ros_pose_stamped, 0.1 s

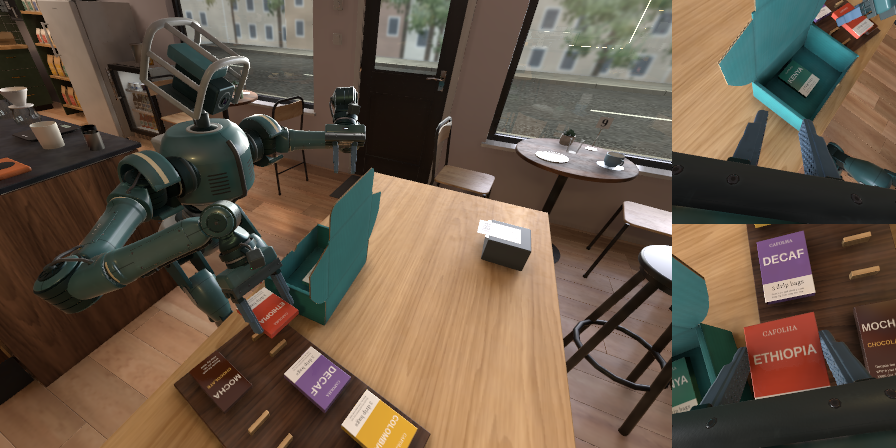R 530 -306 99, 52 -4 -85, -10 -100 -1, 73. L 455 103 233, 36 -59 -73, -86 -52 -1, 35. Base. Camera 830 -595 593, -41 72 -57, 86 51 3
right_pose: {position: {x: 0.5304, y: -0.3062, z: 0.0987}, orientation: {x: 0.962, y: -0.048, z: 0.270, w: 0.009}}
right_gripper: {position: 0.0733}
left_pose: {position: {x: 0.4546, y: 0.1030, z: 0.2326}, orientation: {x: 0.808, y: -0.458, z: 0.324, w: 0.180}}
left_gripper: {position: 0.0352}
base: {forward: 0.0000, left: 0.0000, turn_left: 0.000}

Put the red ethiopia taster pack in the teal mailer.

right_pose: {position: {x: 0.5170, y: -0.2664, z: 0.1276}, orientation: {x: 0.961, y: -0.003, z: 0.278, w: -0.003}}
right_gripper: {position: 0.0695}
left_pose: {position: {x: 0.4546, y: 0.1033, z: 0.2326}, orientation: {x: 0.808, y: -0.458, z: 0.324, w: 0.180}}
base: {forward: 0.0000, left: 0.0001, turn_left: 0.000}
